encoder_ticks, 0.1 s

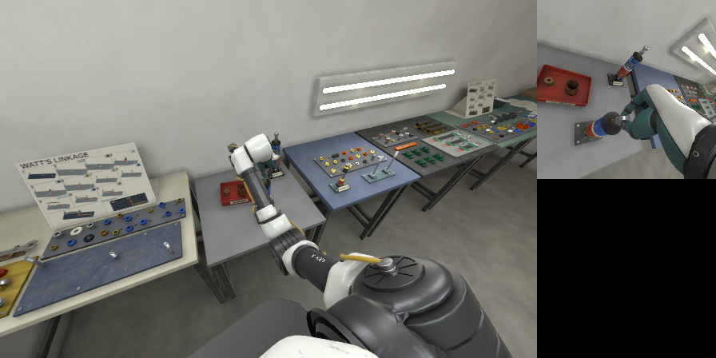R joints 34 5 90 -20 -95 36, 560 -337 301, 0 0 -100, 71 -70 0, 0, tips 10 38 123, 18 54 125, 7 46 63, -10 43 55, -22 42 51. Torso joints 437. Base. Head -32 43. Camera 64 -48 806, 62 -39 -68, -53 -85 0
2434,2110,3072,1825,967,2456,0,10,38,123,18,54,125,7,46,63,-10,43,55,-22,42,51,437,0,0,2048,1683,2536

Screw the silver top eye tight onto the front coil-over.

2441,2105,3060,1808,956,2478,0,25,69,107,22,28,111,7,46,62,-10,43,56,-21,41,51,437,0,0,2048,1684,2536
